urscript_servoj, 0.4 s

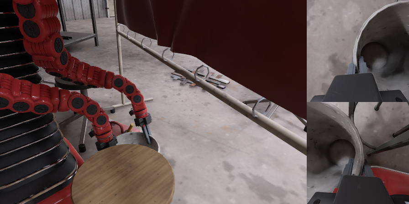R joints -53 11 -13 8 -40 -22 73, 293 278 298, 28 4 -96, 16 -99 0, 23. L joints 43 -1 24 18 69 -21 -55, 261 504 299, 37 4 -93, 14 -99 1, 6. Torso joints 386. Camera 894 -14 978, -66 57 -48, 65 76 0
servoj([-0.9254, 0.1978, -0.2351, 0.1463, -0.6927, -0.3866, 1.2725]) # right
rq_move(180) # right
servoj([0.7552, -0.0198, 0.4196, 0.3165, 1.2079, -0.3600, -0.9661]) # left
rq_move(235) # left
set_torso([0.386])

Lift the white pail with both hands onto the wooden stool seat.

servoj([-0.9226, 0.1997, -0.2353, 0.1439, -0.6889, -0.3862, 1.2729]) # right
rq_move(255) # right
servoj([0.7585, -0.0218, 0.4193, 0.3175, 1.2123, -0.3566, -0.9787]) # left
rq_move(255) # left
